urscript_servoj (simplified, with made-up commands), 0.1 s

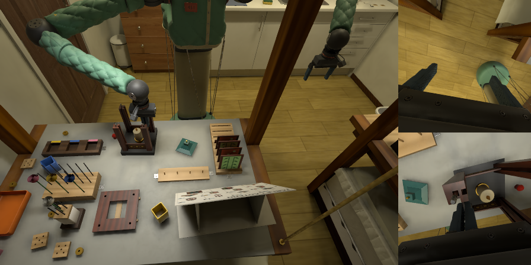R joints 72 63 -91 120 -106 79 64, 629 -307 173, 0 0 -100, -10 -100 0, 4. L joints 17 108 -39 126 92 -63 27, 479 598 283, 0 0 -100, 0 -100 0, 110. Torso joints 828. Base. Camera 1317 -161 937, -62 10 -78, 12 99 3
right: servoj([1.2484, 1.0941, -1.5884, 2.0871, -1.8580, 1.3811, 1.1186])
right: rq_move(246)
left: servoj([0.2890, 1.8788, -0.6796, 2.1959, 1.5987, -1.0929, 0.4727])
left: rq_move(0)
set_torso([0.828])
set_base([0.000, 0.000, 0.0000])

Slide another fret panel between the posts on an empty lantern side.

right: servoj([1.1922, 1.0742, -1.6044, 2.0511, -1.9141, 1.3309, 1.1185])
right: rq_move(255)
left: servoj([0.2888, 1.8787, -0.6804, 2.1957, 1.5988, -1.0918, 0.4724])
set_base([0.000, 0.000, 0.0003])
